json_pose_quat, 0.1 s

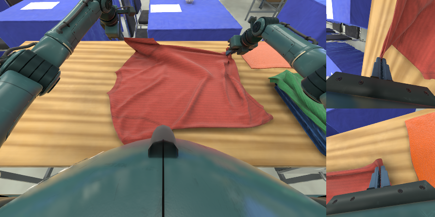R 735 -342 837, 57 12 -82, 9 -99 -8, 4. L 740 199 916, 57 -1 -82, -82 -1 -57, 3. Base. Head 0 54. Camera 102 0 1217, 59 0 -81, 0 -100 0
{"right": {"position": [0.735, -0.342, 0.837], "rotation": [0.052, -0.952, -0.030, -0.299], "gripper": 0.004}, "left": {"position": [0.740, 0.199, 0.916], "rotation": [0.210, -0.677, 0.671, -0.217], "gripper": 0.003}, "base": [0.000, 0.000, 0.000], "head": [0.000, 0.943]}

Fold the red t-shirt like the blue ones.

{"right": {"position": [0.736, -0.319, 0.832], "rotation": [0.034, -0.953, -0.022, -0.300], "gripper": 0.002}, "left": {"position": [0.743, 0.225, 0.912], "rotation": [0.219, -0.678, 0.668, -0.217], "gripper": 0.002}, "head": [0.002, 0.942]}
